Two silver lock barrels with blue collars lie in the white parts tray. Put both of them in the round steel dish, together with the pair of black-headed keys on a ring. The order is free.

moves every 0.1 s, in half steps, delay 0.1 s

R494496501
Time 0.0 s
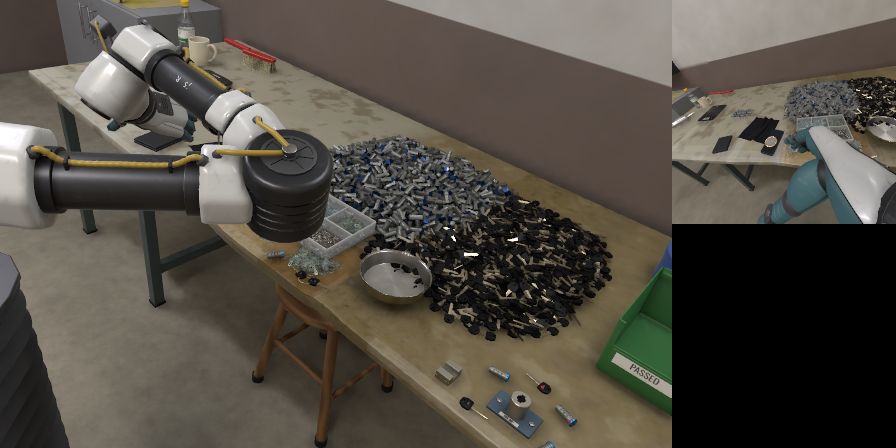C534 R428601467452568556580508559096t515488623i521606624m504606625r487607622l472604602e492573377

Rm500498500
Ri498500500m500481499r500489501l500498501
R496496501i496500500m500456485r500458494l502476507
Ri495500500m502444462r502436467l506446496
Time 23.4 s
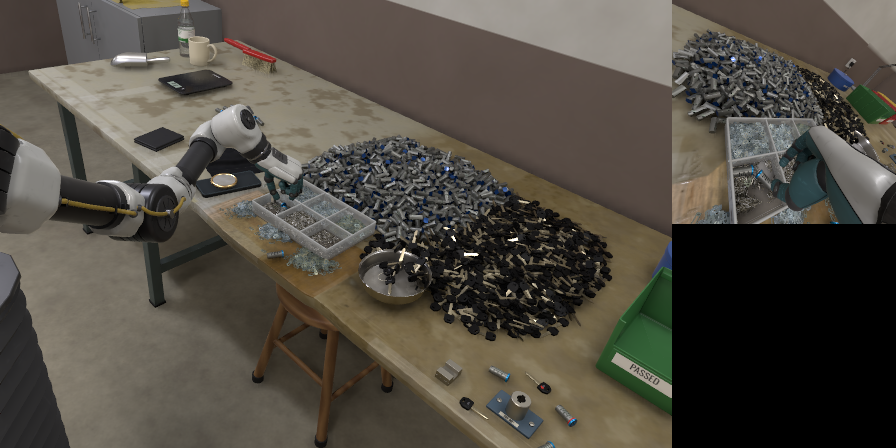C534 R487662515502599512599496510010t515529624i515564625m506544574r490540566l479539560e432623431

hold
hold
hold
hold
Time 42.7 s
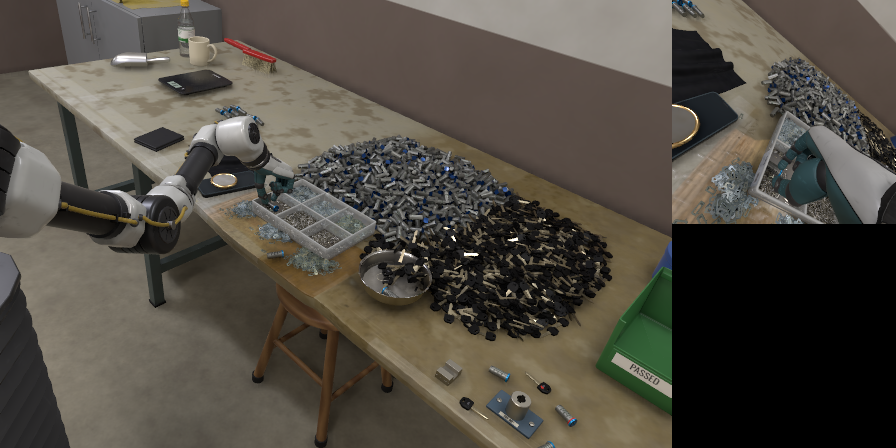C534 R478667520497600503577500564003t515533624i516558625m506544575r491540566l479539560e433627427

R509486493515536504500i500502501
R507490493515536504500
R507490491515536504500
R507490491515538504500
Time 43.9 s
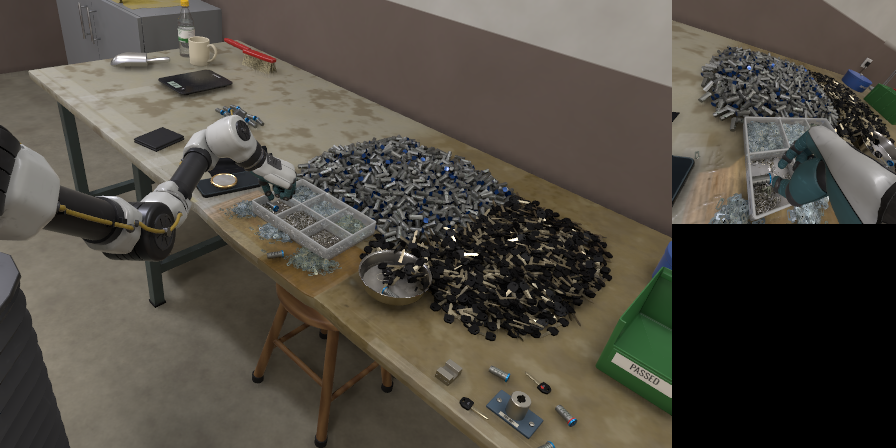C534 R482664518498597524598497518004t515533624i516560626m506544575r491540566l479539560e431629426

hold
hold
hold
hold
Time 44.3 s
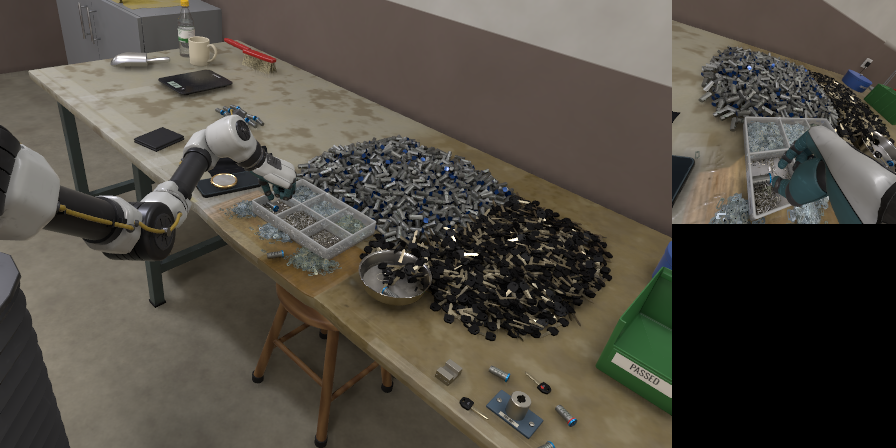C534 R482664518498597524598497518004t515533624i516560626m506544575r491540566l479539560e431629426

hold
hold
hold
hold
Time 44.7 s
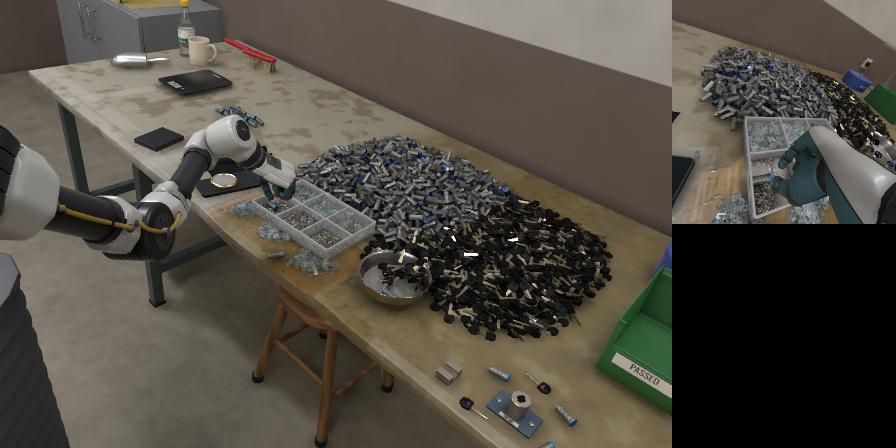C534 R482664518498597524598497518004t515533624i516560626m506544575r491540566l479539560e431629426

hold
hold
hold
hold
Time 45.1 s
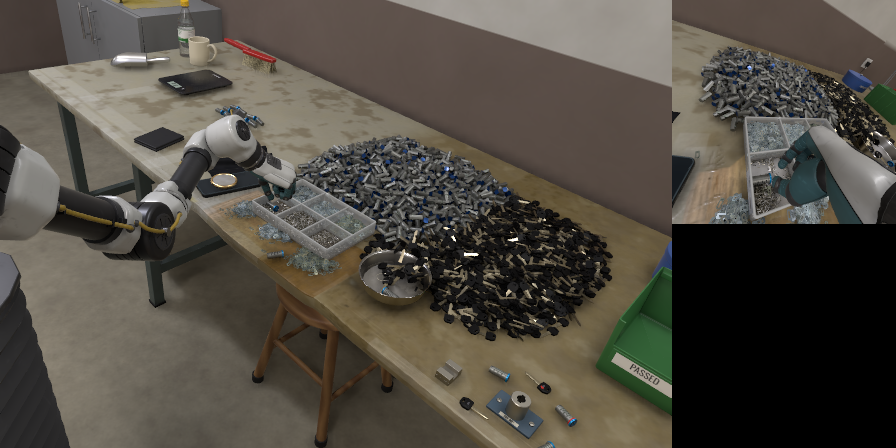C534 R482664518498597524598497518004t515533624i516560626m506544575r491540566l479539560e431629426

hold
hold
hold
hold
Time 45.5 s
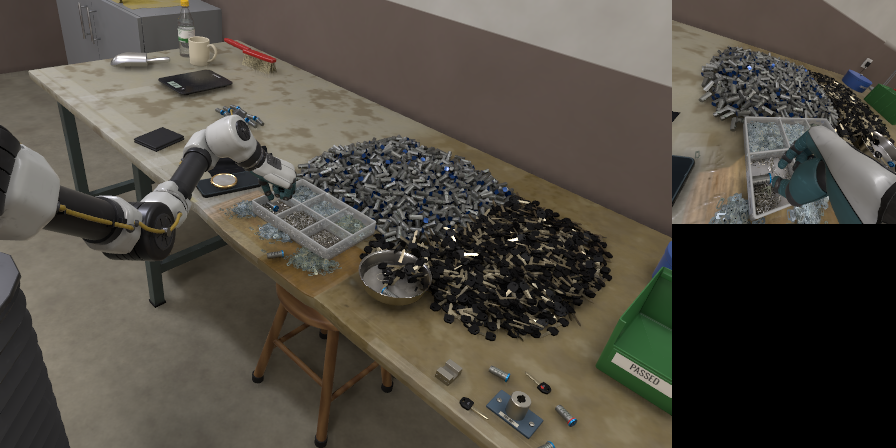C534 R482664518498597524598497518004t515533624i516560626m506544575r491540566l479539560e431629426

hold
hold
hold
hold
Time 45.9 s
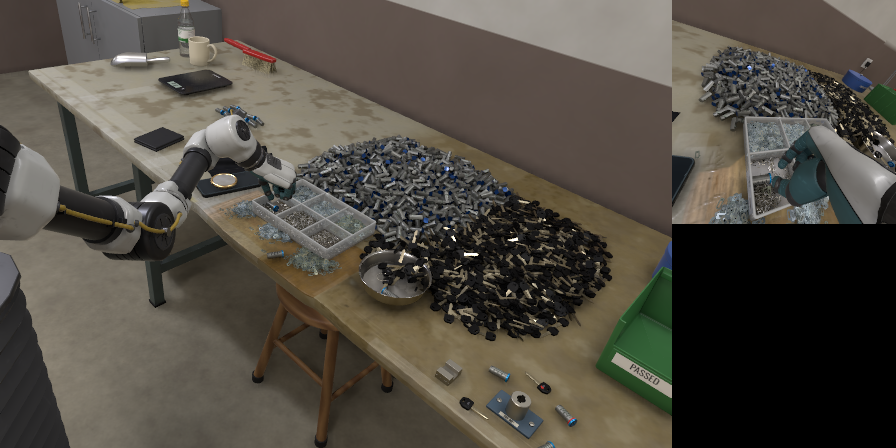C534 R482664518498597524598497518004t515533624i516560626m506544575r491540566l479539560e431629426

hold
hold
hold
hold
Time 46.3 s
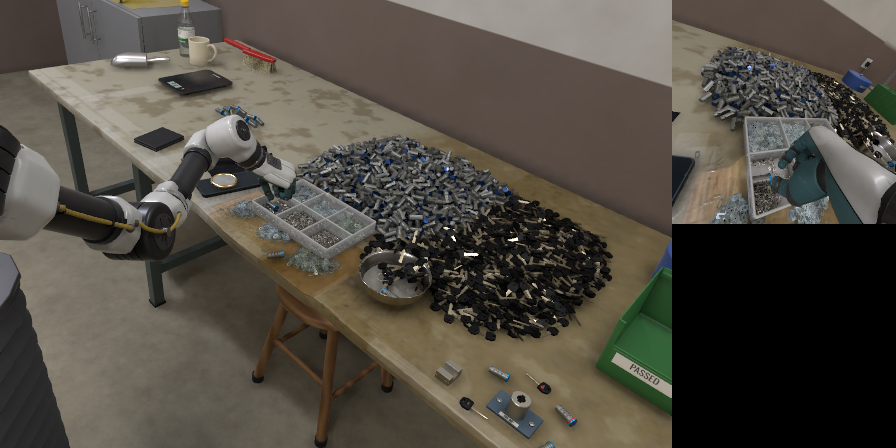C534 R482664518498597524598497518004t515533624i516560626m506544575r491540566l479539560e431629426

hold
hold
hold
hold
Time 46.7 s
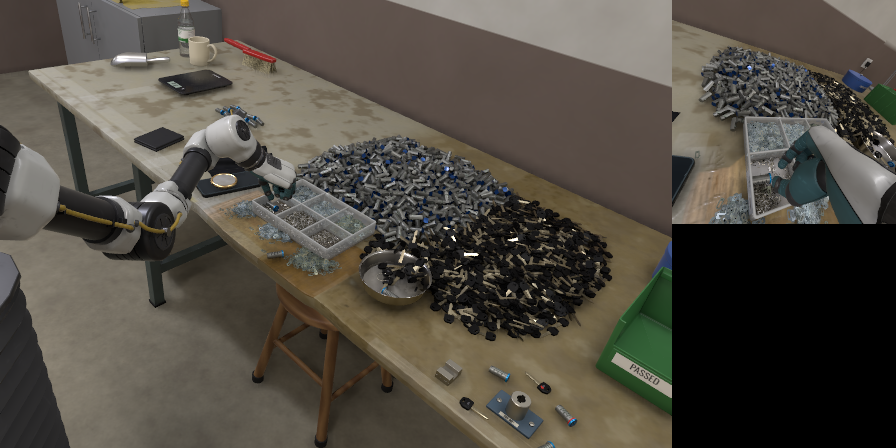C534 R482664518498597524598497518004t515533624i516560626m506544575r491540566l479539560e431629426

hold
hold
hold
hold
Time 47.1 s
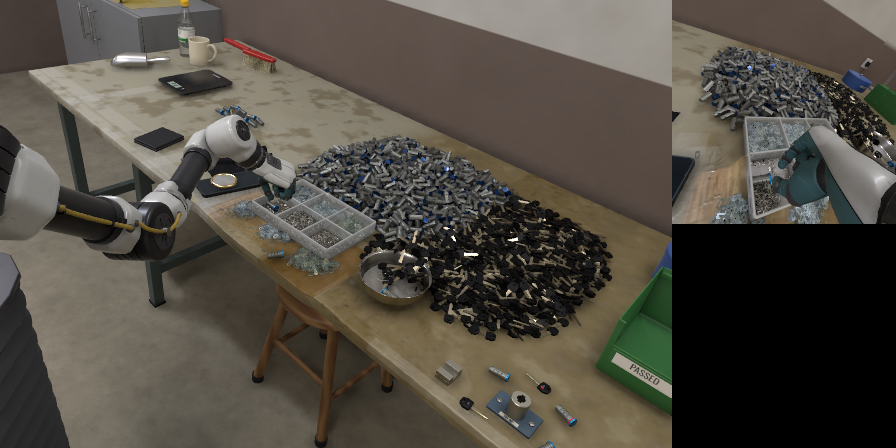C534 R482664518498597524598497518004t515533624i516560626m506544575r491540566l479539560e431629426

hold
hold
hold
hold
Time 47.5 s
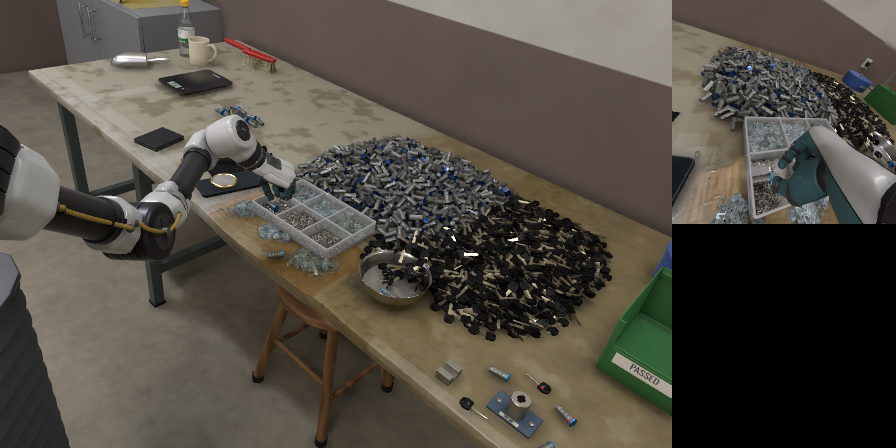C534 R482664518498597524598497518004t515533624i516560626m506544575r491540566l479539560e431629426

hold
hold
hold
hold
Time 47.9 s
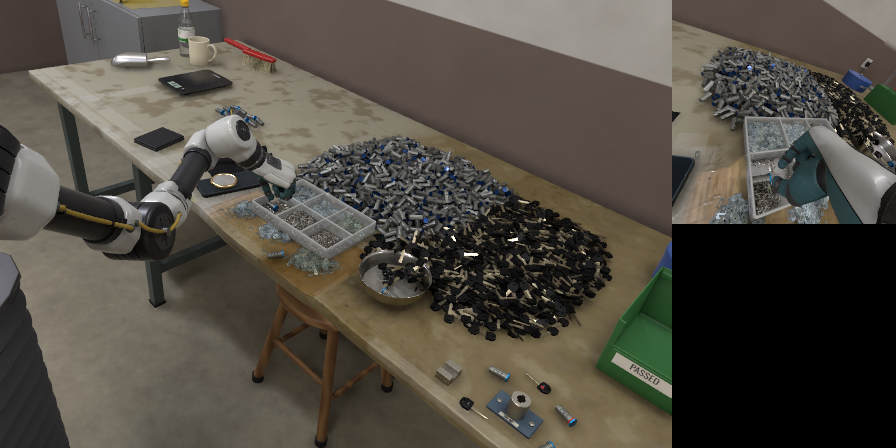C534 R482664518498597524598497518004t515533624i516560626m506544575r491540566l479539560e431629426

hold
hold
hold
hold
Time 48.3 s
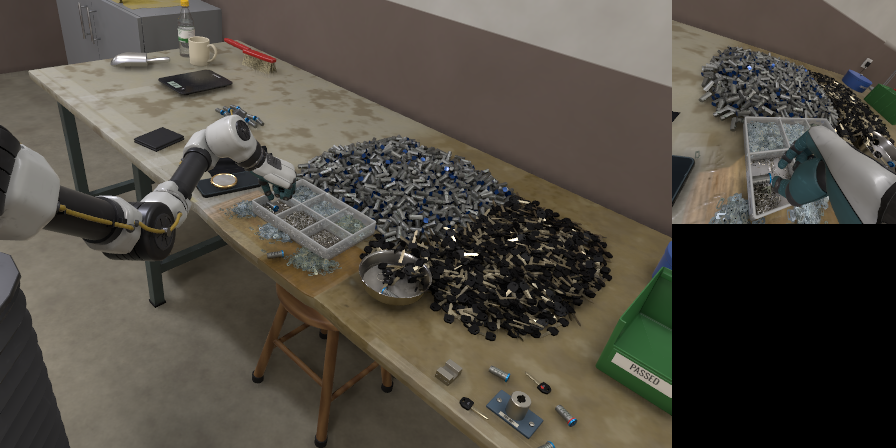C534 R482664518498597524598497518004t515533624i516560626m506544575r491540566l479539560e431629426

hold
R498496498500498500500t500499500i499501500
R496498503500490502500t500495500i499504500
R493500507498478502500
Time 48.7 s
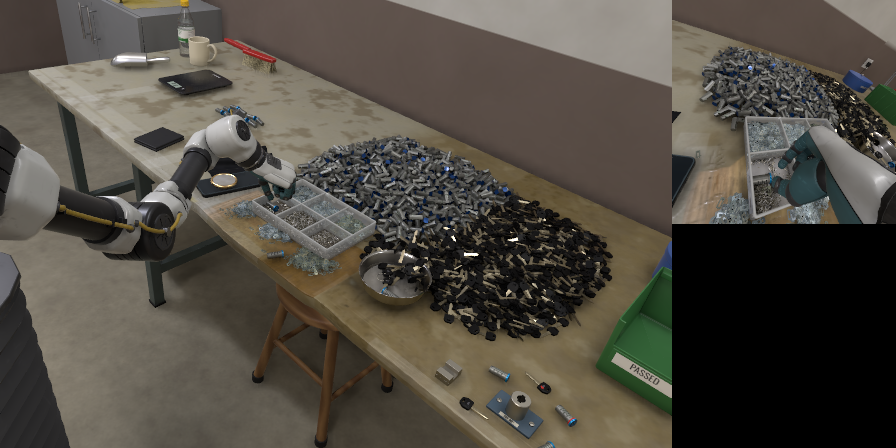C534 R482665519497597524598498521005t515532624i515561626m506544575r491540566l479539560e432629426

R492500513499468504500
R490506516499464504500t500499500i500502500
R492524511501474504500
R495540505500486502500
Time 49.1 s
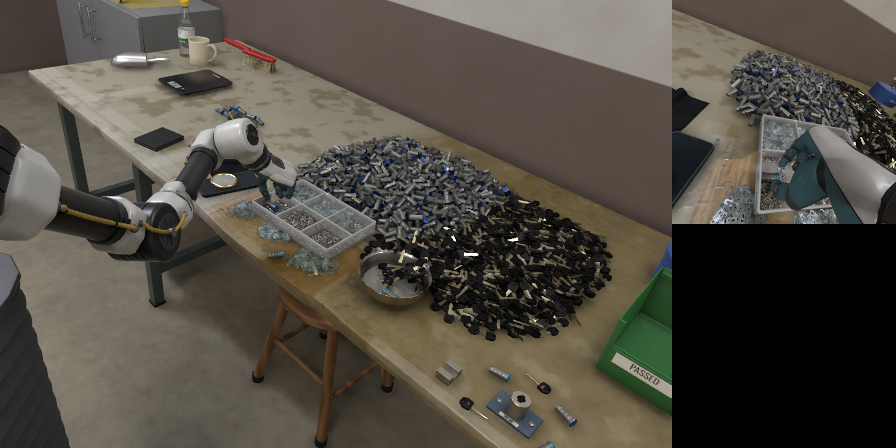C534 R480668522489597521591501542010t515529624i515564626m506544575r491540566l479539560e434629425

R498538500
R498524498
R498510498
hold
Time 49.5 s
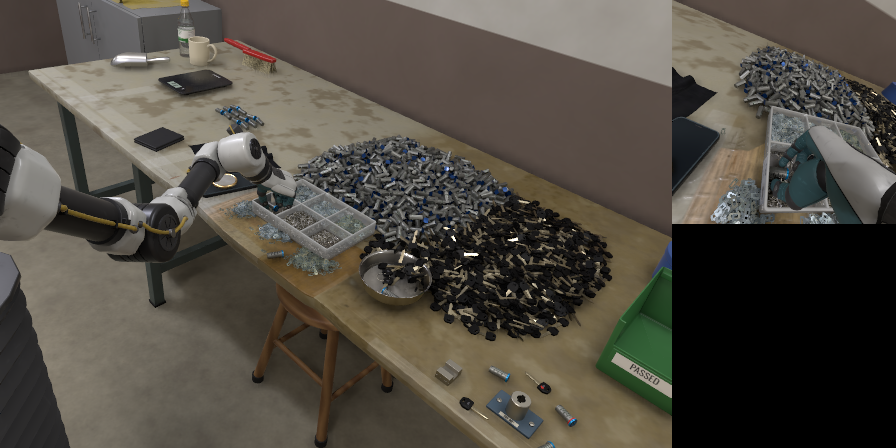C534 R480674522488597521590501544010t515529624i515564626m506544575r491540566l479539560e433629425

hold
Rt500505500i500495500
hold
hold
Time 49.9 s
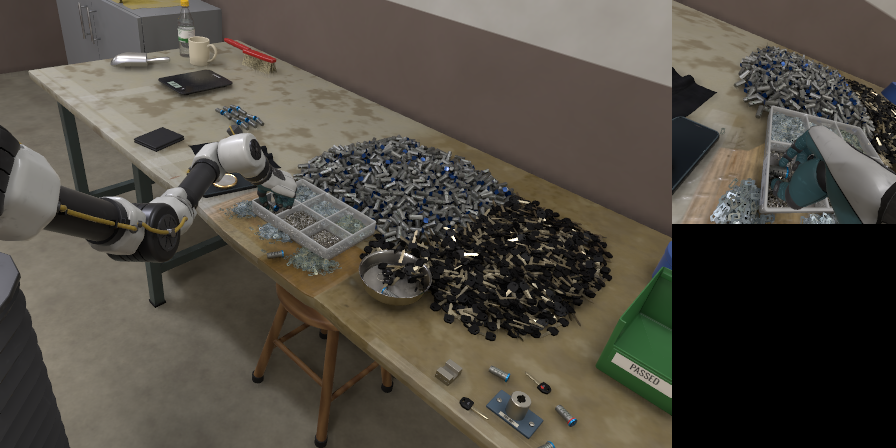C534 R480674522489597521590501544006t515532624i515562626m506544575r491540566l479539560e433629425

Ri500496499l500500499
Rt500507498i501491497m500500497r500500498l500500498
Rt501507498r500500497l501500497
Ri501492498m500500497
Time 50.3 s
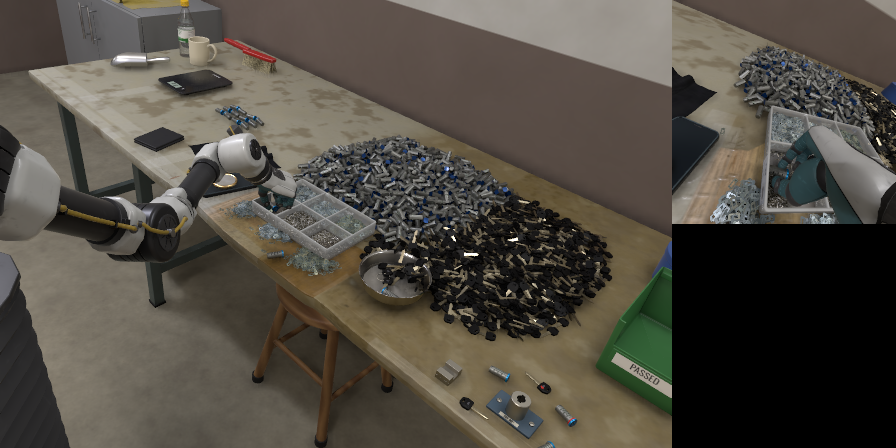C534 R480674522488597521590501544002t515534624i516559625m506544572r491540564l479539558e433629425

Rm500500497r500500497l501500497
Rm500500497r500500497
Rt500507498m500500497l500500498
Rm500500497r499500497l500500498
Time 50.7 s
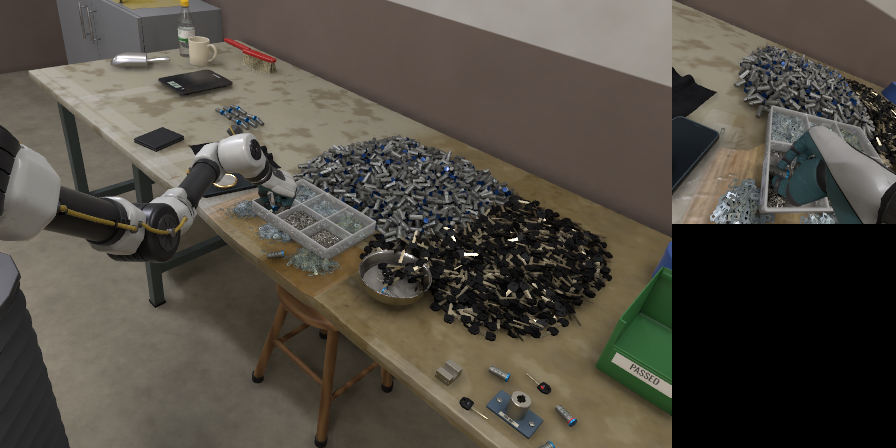C534 R480674522489597521590501544002t515534624i516558625m506544569r491540561l479539555e433629425

hold
Rm500500497r500501498l500501498
R498490498
R498474498
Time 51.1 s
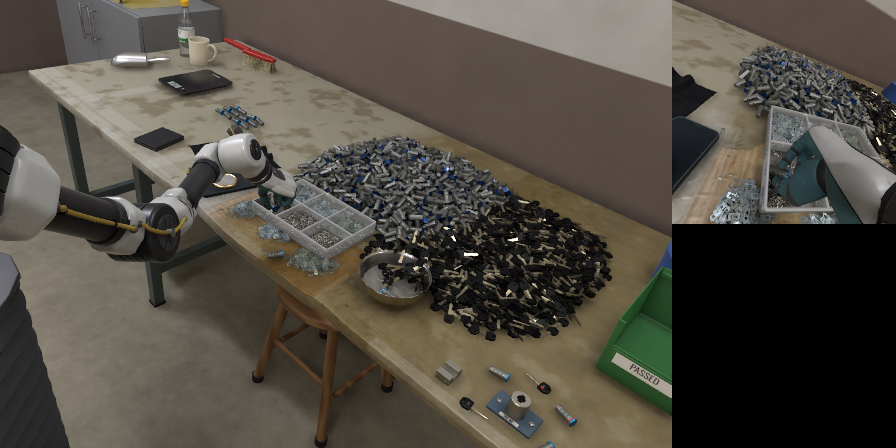C534 R480674522488597521590501544002t515534624i516558626m506544566r491540559l479540553e433629425

R497448496t501505499i501495498m500500499r499501499l500501499
R501424494t501504500i501496499r499501500l500501500
R522422474495500495500t501504499m500500501l500500501
R549438448492500487500r500501501
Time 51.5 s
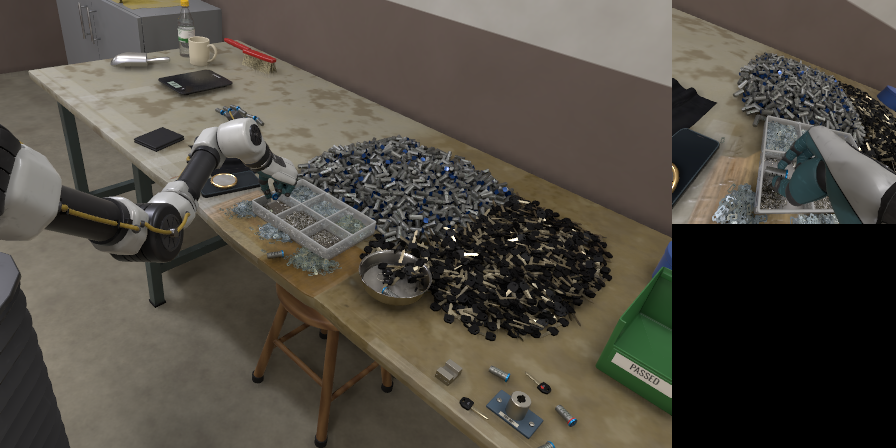C534 R482661520490597520590500544002t515534625i516558625m506544566r490541559l478541553e436628425

R570462426489498481500i500495499m500500502r500500501
R578480417487498480500
R580490415484500478500i500495499r500500501l501500501
R582494414486500478500t500503500i500496499m500500501r500500501
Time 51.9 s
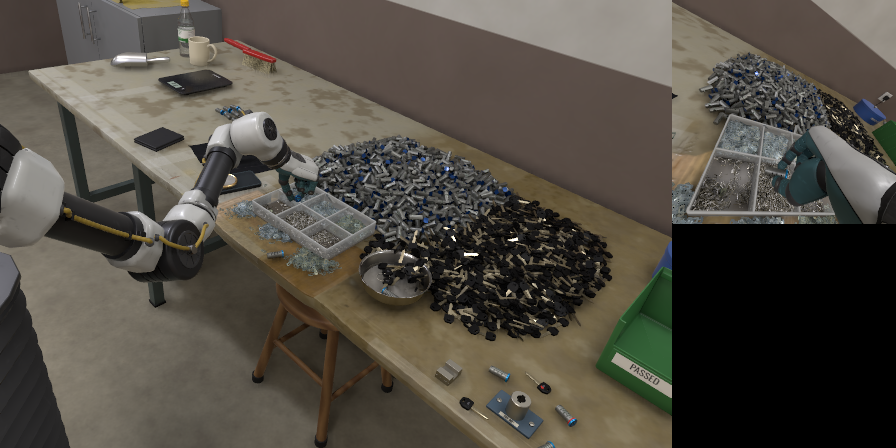C534 R498656504504599511589492544002t515534624i516558626m506544567r490541560l478540554e447632413

R582496414486500478500i500497499m500499502r500500502l501499502
R580496415486500478500
R582498412484500478500m500500502r500500502l500499502
R582498414486500478500m500500502r500500502
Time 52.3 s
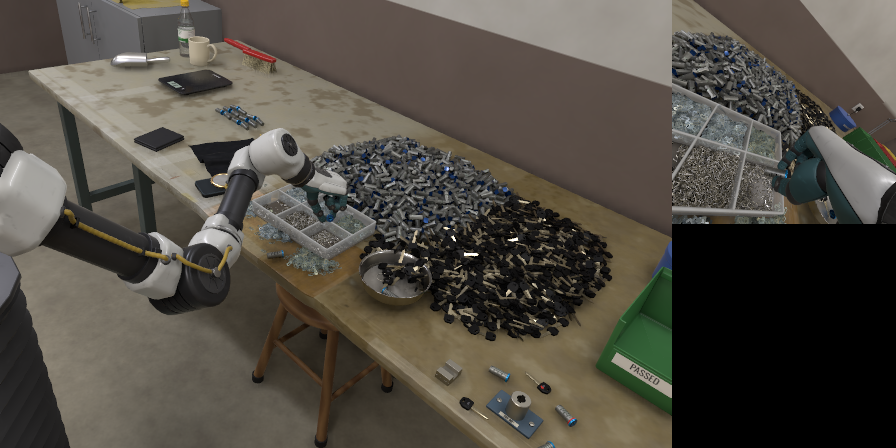C534 R518657483521598500587481546002t515533625i516558626m506544570r490541562l479539556e460631398

R582496414486500478500m500500502
R582496414486500476500m500500502l500500501
R580496415486500478500t500503499r500499501
R580498413486500478500m500500501
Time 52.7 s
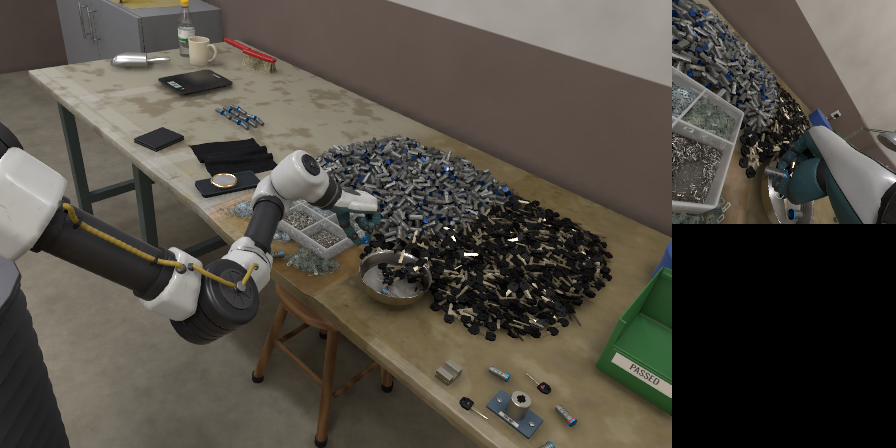C534 R537656465537593491583472549002t515533625i516558626m506544572r490540564l478539558e472625382

R575508420487500480500
R570522426489500479500m500500501r500500501l501500501
R547540450492500487500
R520554475
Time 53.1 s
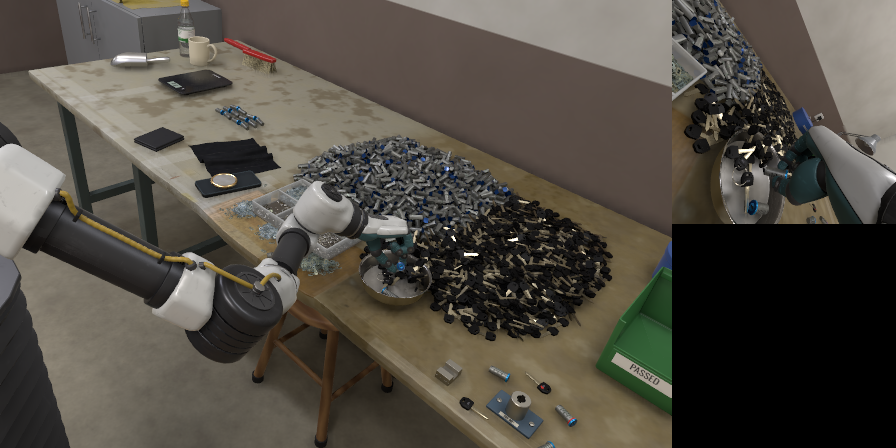C534 R549661453547587485579466551002t515533625i516558626m506544573r490540565l479539558e477619372

R501550494500500498500
R496534499
R498516498
R498504498
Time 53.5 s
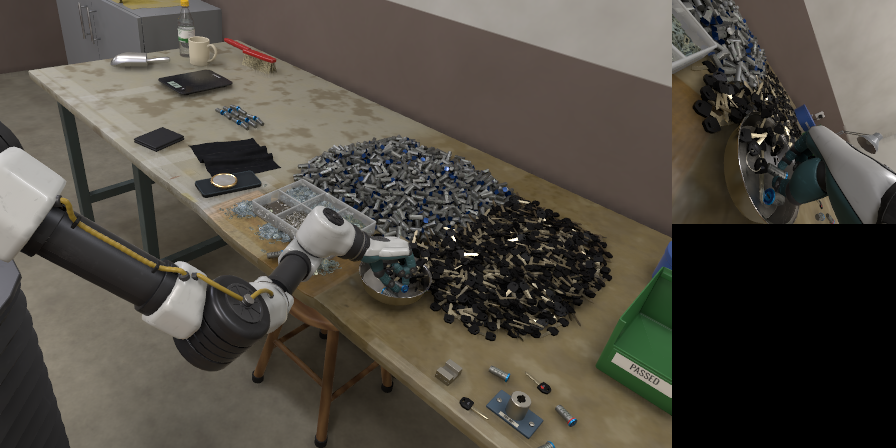C534 R549670452548587484579466551002t514534625i516558626m506544573r490540565l479539558e473624374

hold
hold
hold
hold
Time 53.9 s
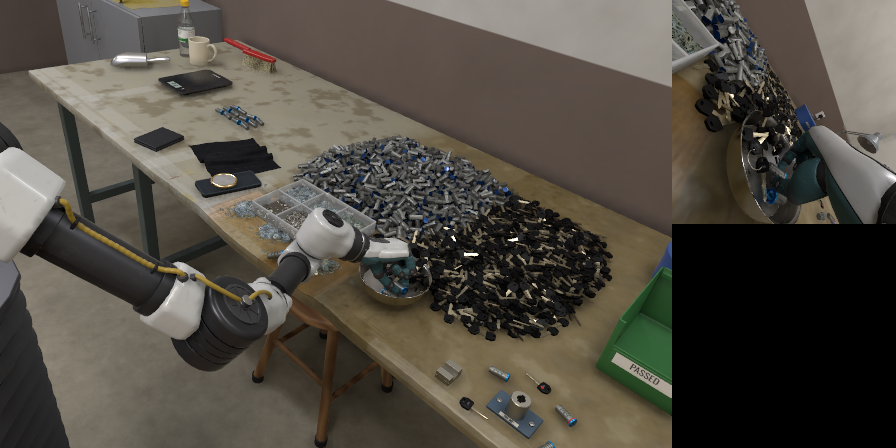C534 R549670452548587484579466551002t514534624i516558626m506544573r490540565l479539558e473624374

hold
hold
hold
hold
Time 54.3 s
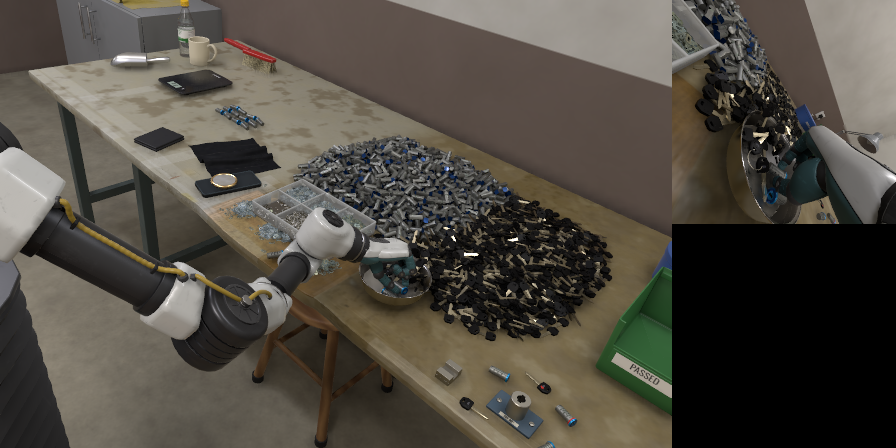C534 R549670452547587484579466551002t514534624i516558626m506544573r490540565l479539558e473624374

hold
hold
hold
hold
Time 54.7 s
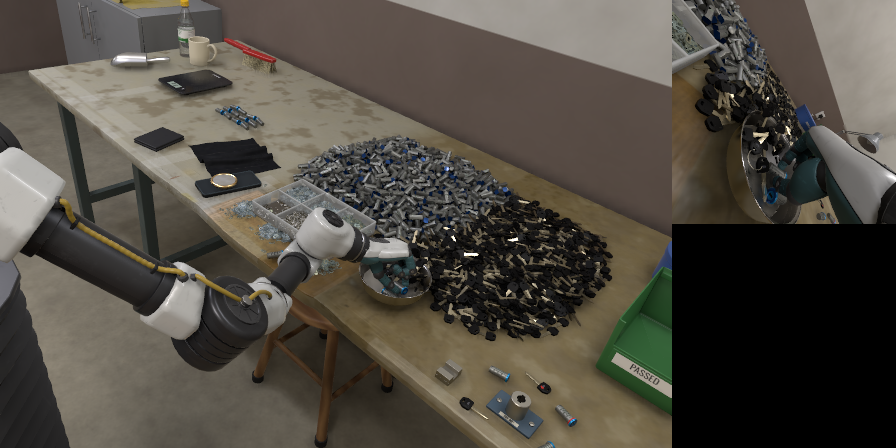C534 R549670452548587484579466551002t514534624i516558626m506544573r490540565l479539558e473624374

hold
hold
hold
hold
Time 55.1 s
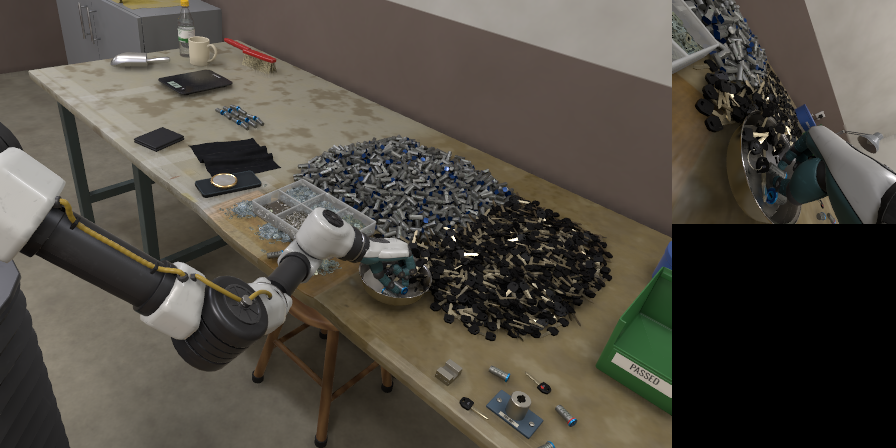C534 R549670452548587484579466551002t514534624i516558626m506544573r490540565l479539558e473624374

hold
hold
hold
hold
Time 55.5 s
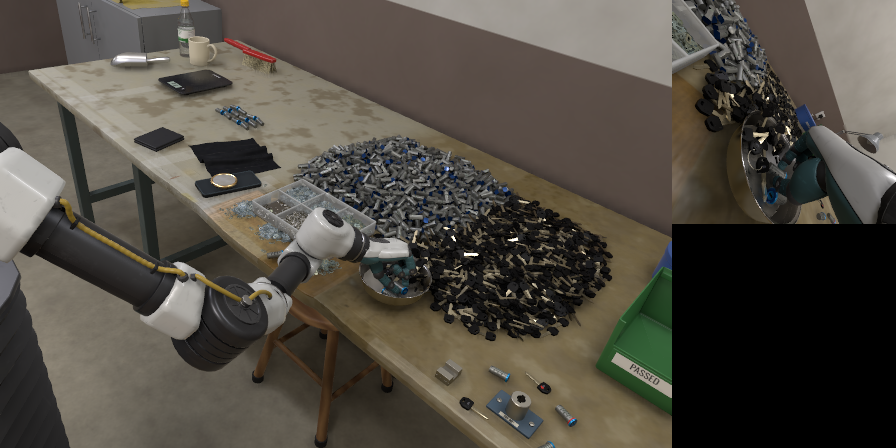C534 R549670452548587484579466551002t514534624i516558626m506544573r490540565l479539558e473624374

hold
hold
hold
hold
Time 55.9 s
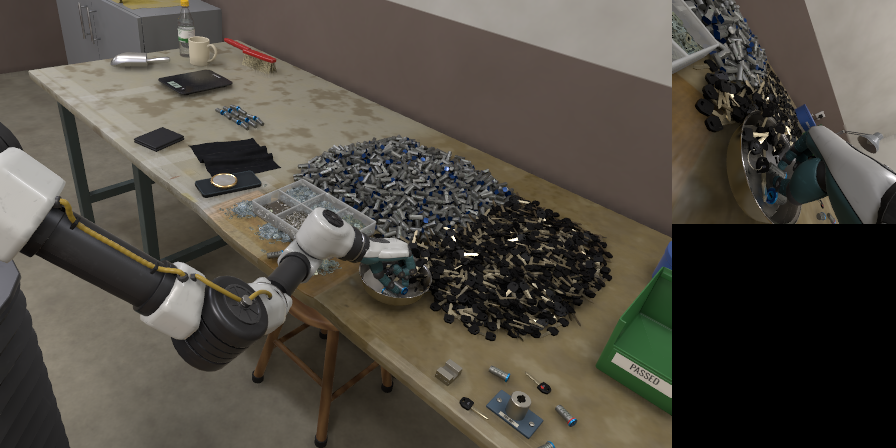C534 R549670452548587484579466551002t514534624i516558626m506544573r490540565l479539558e473624374

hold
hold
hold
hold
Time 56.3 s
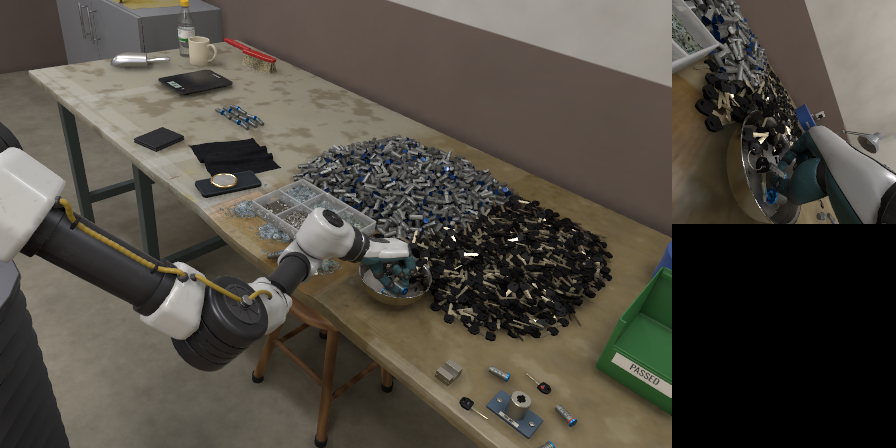C534 R549670452548587484579466551002t514534624i516558626m506544573r490540565l479539558e473624374

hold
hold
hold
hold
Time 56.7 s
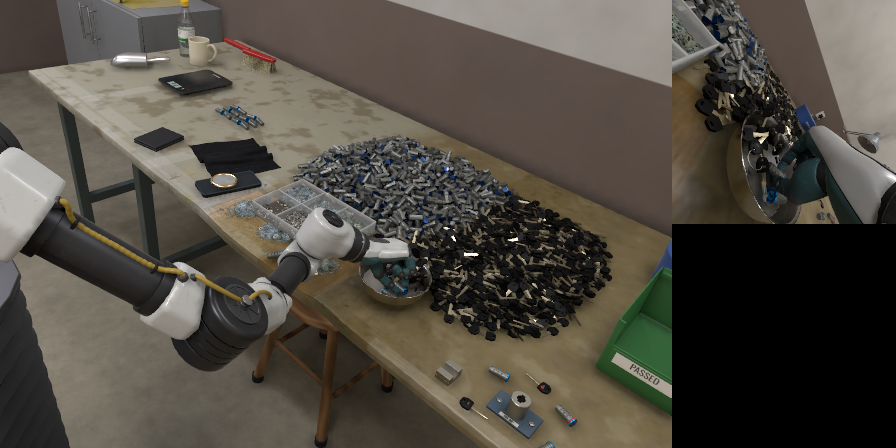C534 R549670452548587484579466551001t514534624i516557626m506544573r490540565l479539558e473624374

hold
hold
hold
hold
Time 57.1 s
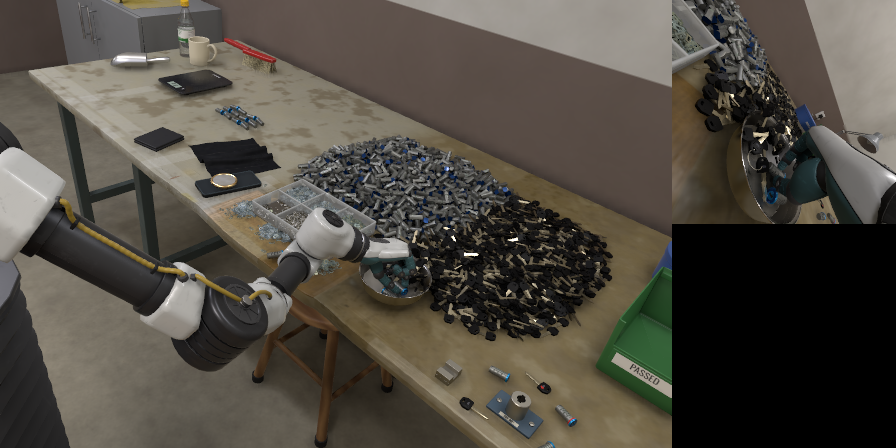C534 R549670452548587484579466551001t514534624i516557626m506544573r490540565l479539558e473624374

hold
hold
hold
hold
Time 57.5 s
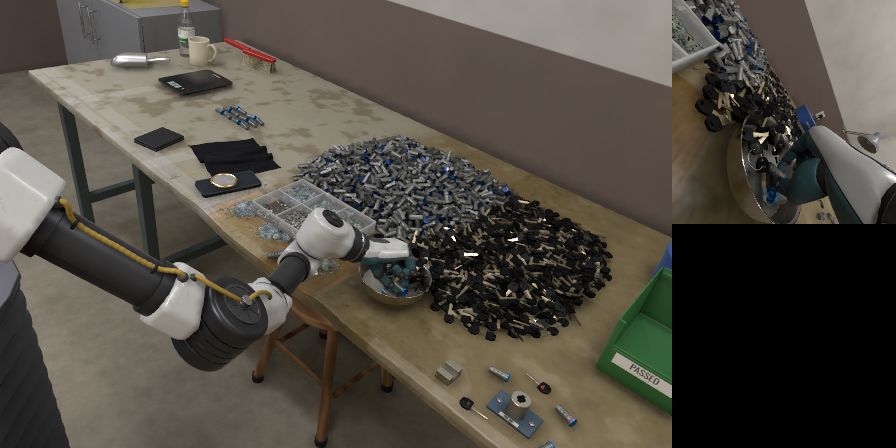C534 R549670452548587484579466551001t514534624i516557626m506544573r490540565l479539558e473624374

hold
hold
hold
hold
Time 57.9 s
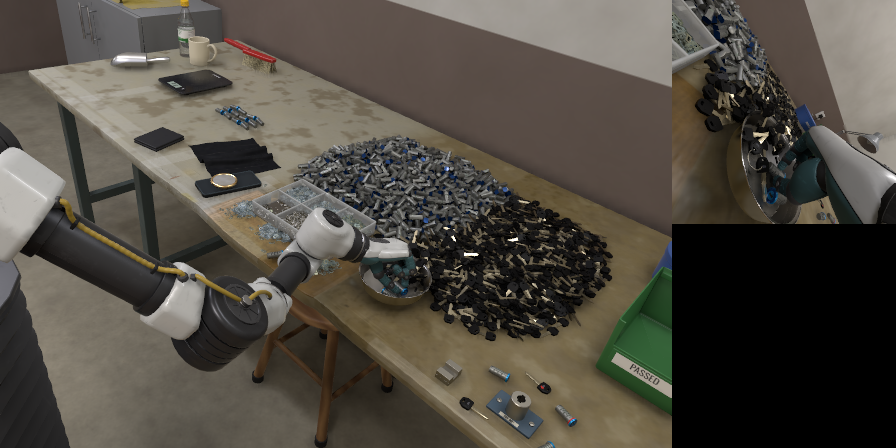C534 R549670452548587484579466551001t514534624i516557626m506544573r490540565l479539558e473624374

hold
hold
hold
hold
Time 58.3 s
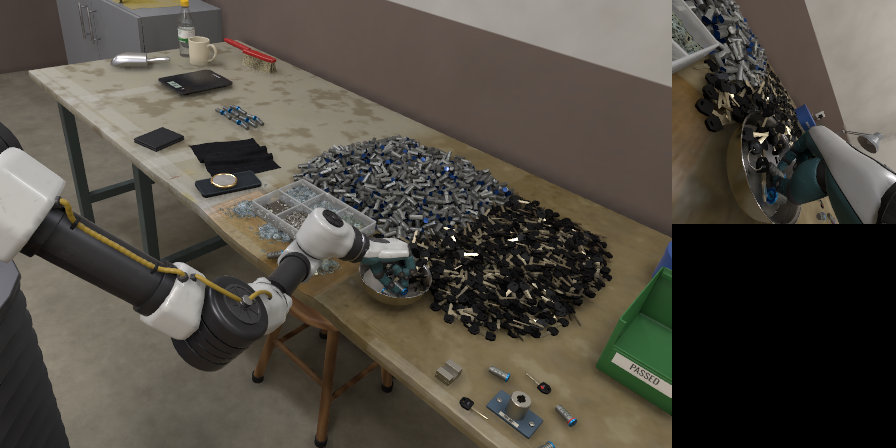C534 R549670452548587484579466551001t514534624i516557626m506544573r490540565l479539558e473624374

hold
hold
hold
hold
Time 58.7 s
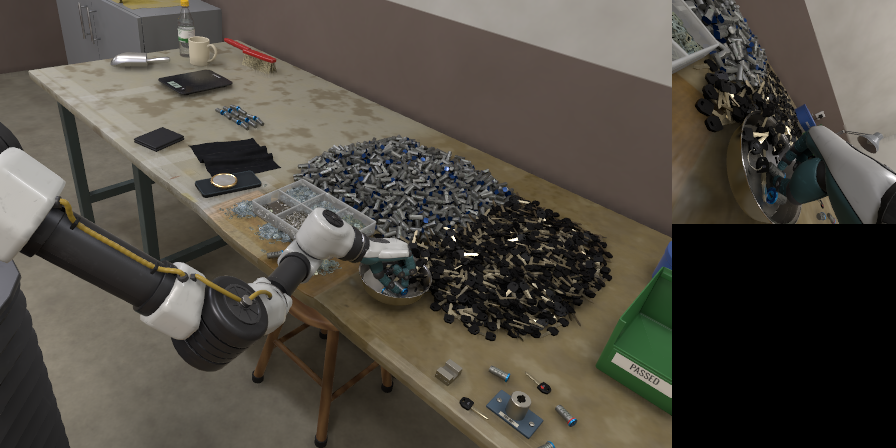C534 R549670452548587484579466551001t514534624i516557626m506544573r490540565l479539558e473624374

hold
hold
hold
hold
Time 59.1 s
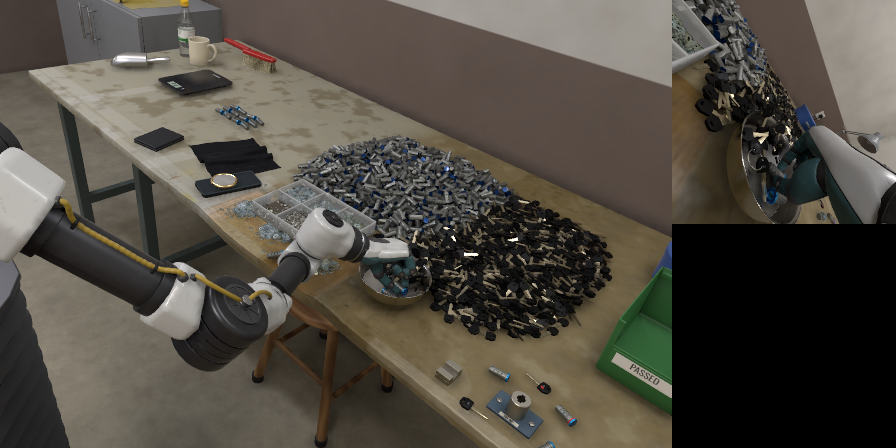C534 R549670452548587484579466551001t514534624i516557626m506544573r490540565l479539558e473624374

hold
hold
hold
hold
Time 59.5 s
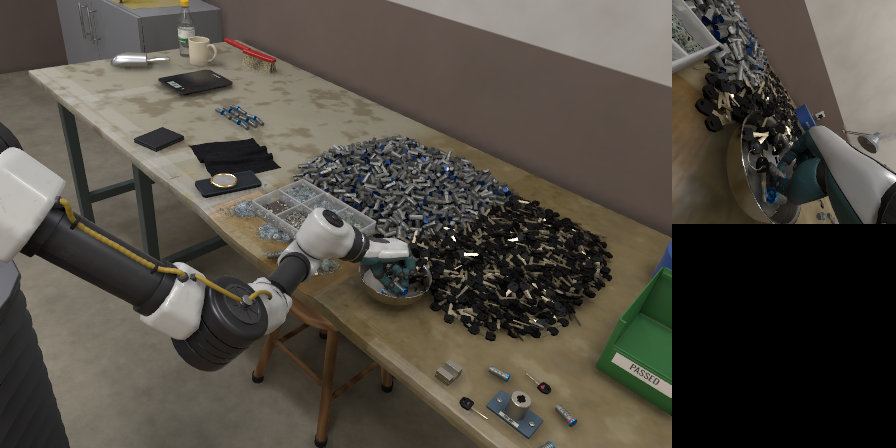C534 R549670452548587484579466551001t514534624i516557626m506544573r490540565l479539558e473624374

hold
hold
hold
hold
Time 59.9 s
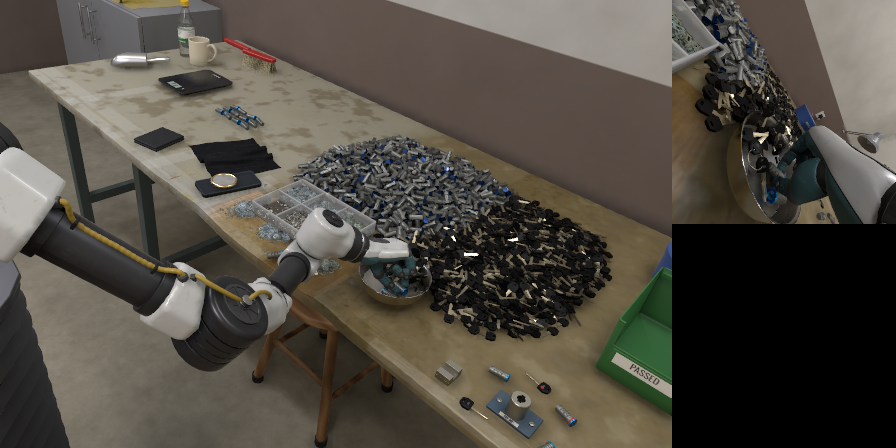C534 R549670452548587484579466551001t514534624i516557626m506544573r490540565l479539558e473624374

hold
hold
Rt501501500i500499500
Rt501496500i500504500
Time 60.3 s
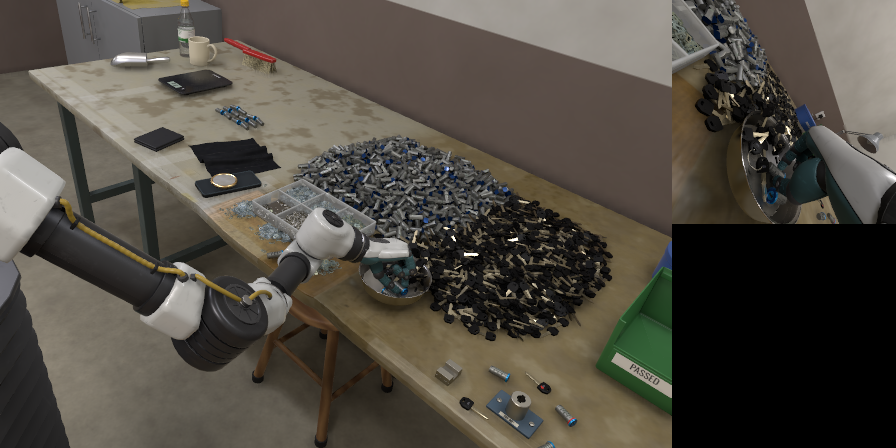C534 R549670452548587484579466551001t514534624i516558626m506544573r490540565l479539558e473624374

Rt501488500i499513500m500500501r500500501l500500501
Rt501483500i499518500
Rt501483501i499515500m500500501
Rt502484501
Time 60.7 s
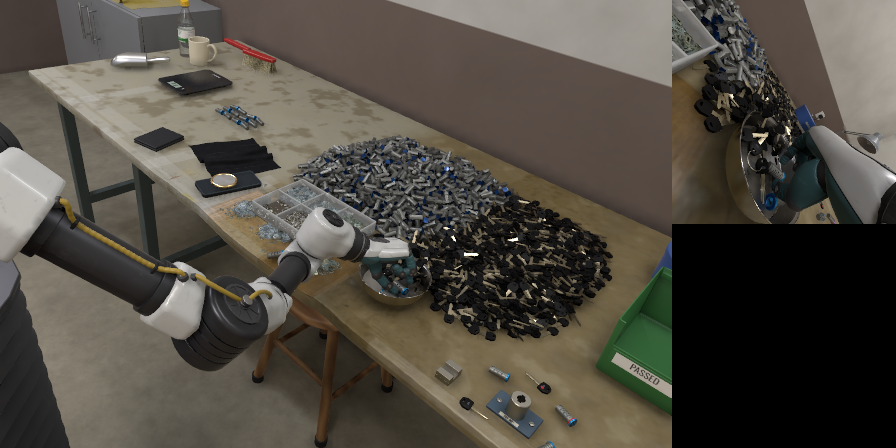C534 R550669453548586485579466551018t513526624i515574626m506544574r490540566l479539559e473624374

Rt502485500
Rt503485500
Rt503485501
hold
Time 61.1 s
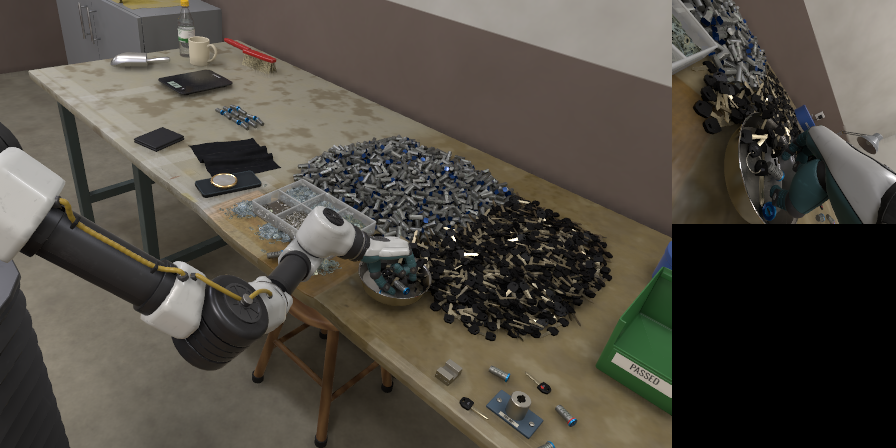C534 R550669453548586485579466551025t513520623i515576626m506544574r490540566l479539559e473624374

Rt504486501
Rt504486501
R497500494t504486501
R495484495t504485501
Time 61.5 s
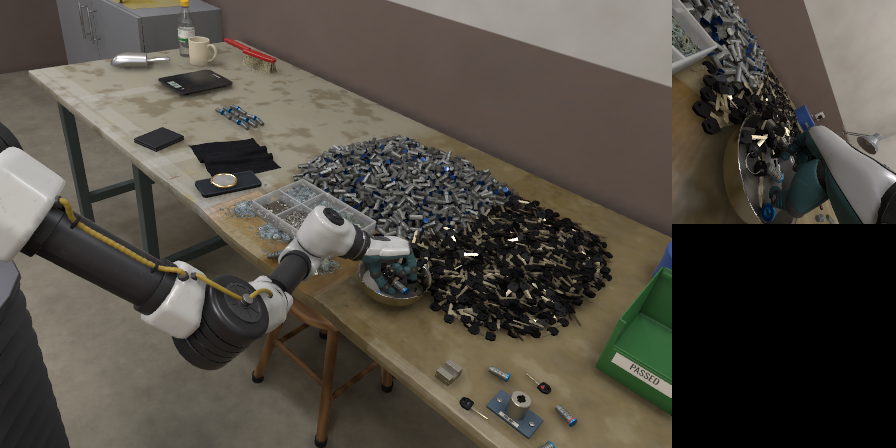C534 R550669453548586484579466552026t514519624i515576626m506544574r490540566l479539559e473624374

R495462497t504485501
R497432496
R499410496t499496500
R499402496t497508500
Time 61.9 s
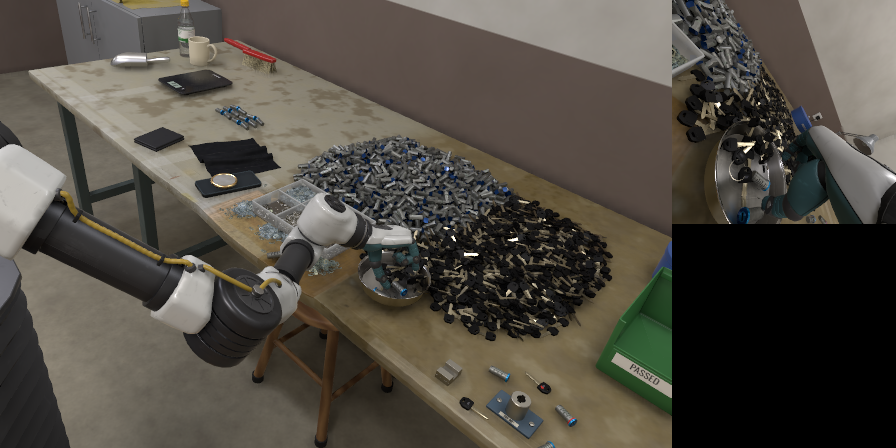C534 R550657452548587485579466551040t518505625i515576626m506544574r490540566l479539559e480614370

R499410496t497511500
R497432496t498510500
R498458498t499506500e533392507
R496480501e516440510
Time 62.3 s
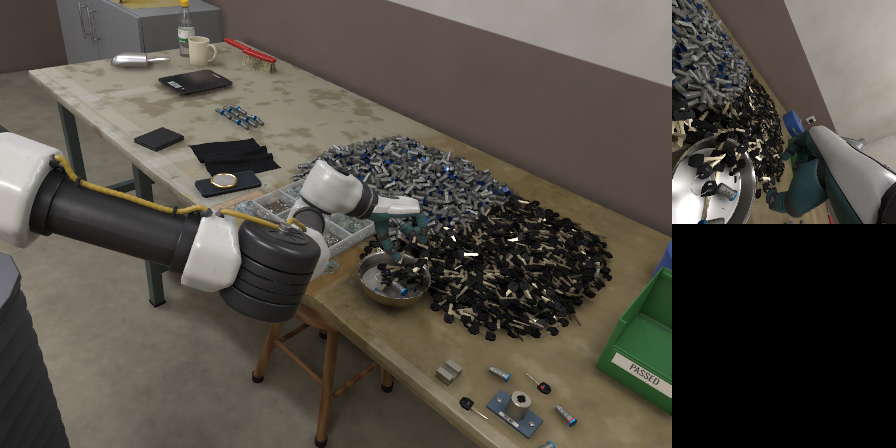C534 R550644452548586485579466551029t515516625i515576626m506544574r490540566l479539559e490590369

hold
hold
hold
hold
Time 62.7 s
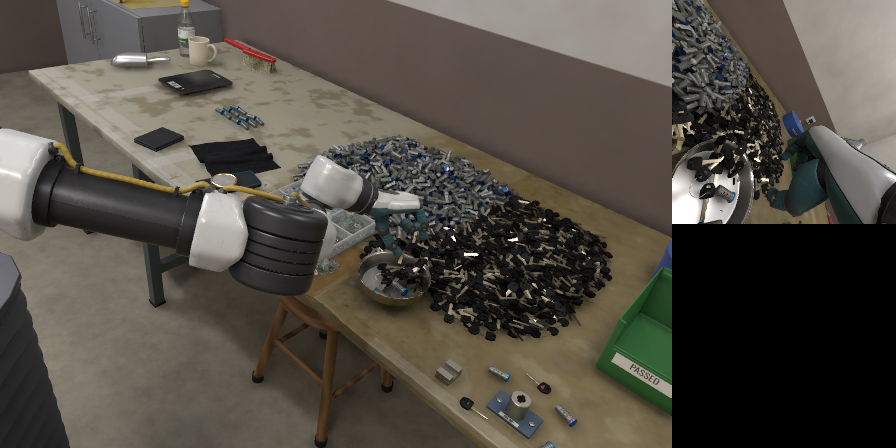C534 R550643453548587485579466551028t515517625i515576626m506544574r490540566l479539559e490587370

hold
hold
hold
hold
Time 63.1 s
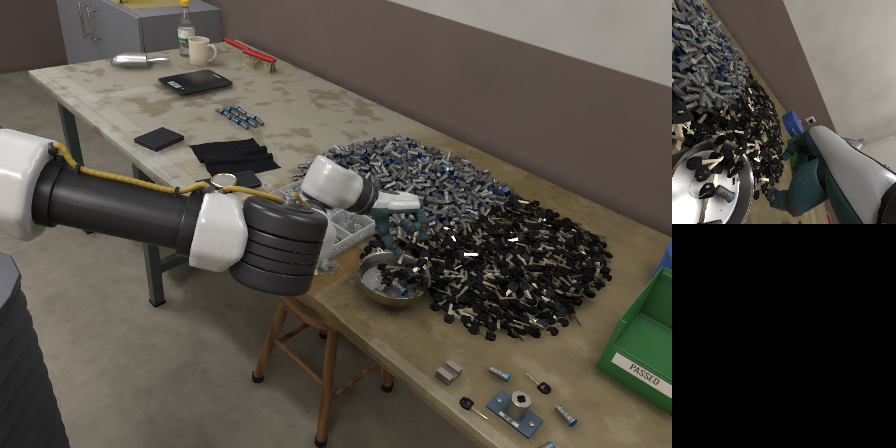C534 R550643453548587485579466551028t515517625i515576626m506544574r490540566l479539559e490587370

hold
hold
hold
hold
